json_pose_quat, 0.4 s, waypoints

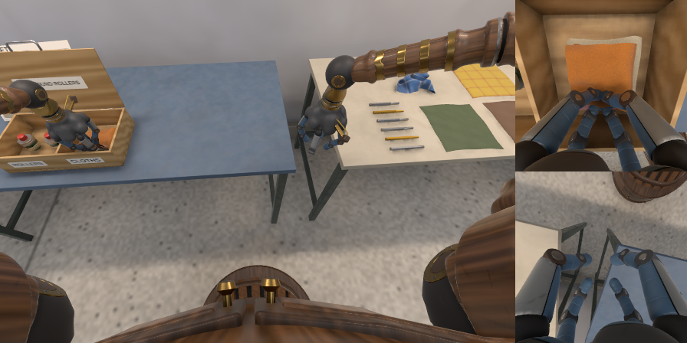R 603 -255 149, 0 0 -100, 51 86 0, 55, tips 0 -37 179, 37 0 179, 0 37 179, -37 0 179. L 719 635 62, 11 0 -99, 70 -71 8, 5, tips 0 12 180, 12 3 181, -1 -13 180, -13 -4 181. Base. Camera 105 -3 793, 51 -4 -86, -7 -100 0
{"right": {"position": [0.603, -0.255, 0.149], "rotation": [0.000, 0.267, 0.964, 0.000], "gripper": 0.055, "thumb": [0.000, -0.037, 0.179], "index": [0.037, 0.000, 0.179], "middle": [0.000, 0.037, 0.179], "ring": [-0.037, 0.000, 0.179]}, "left": {"position": [0.719, 0.635, 0.062], "rotation": [0.022, 0.924, 0.379, 0.052], "gripper": 0.005, "thumb": [0.000, 0.012, 0.180], "index": [0.012, 0.003, 0.181], "middle": [-0.001, -0.013, 0.180], "ring": [-0.013, -0.004, 0.181]}, "base": [0.000, 0.000, 0.000]}

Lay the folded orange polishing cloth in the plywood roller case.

{"right": {"position": [0.603, -0.254, 0.149], "rotation": [-0.001, 0.271, 0.962, -0.005]}, "left": {"position": [0.720, 0.635, 0.063], "gripper": 0.015, "thumb": [0.000, 0.017, 0.178], "index": [0.016, 0.000, 0.178], "middle": [0.000, -0.017, 0.179], "ring": [-0.017, 0.002, 0.178]}}
